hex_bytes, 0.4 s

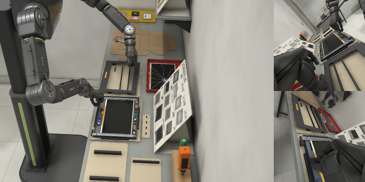R -186 1282 1439, 1 100 0, 79 -1 62, 4, tips 13 27 105, 13 49 106, 5 37 56, -8 34 50, -18 34 46. L -24 1229 1709, -1 97 -26, -14 26 96, 17, tips 14 -19 90, 14 -61 92, 6 -36 63, -8 -34 55, -18 -33 50. Base. Camera 1340, 1 64 77, 100 -2 0

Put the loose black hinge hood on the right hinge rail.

5996228157F77F3BA1FFF800800800800800800800800800800800800800800800800800800800800800C82800800800800800800800800800800800800800800800800800800
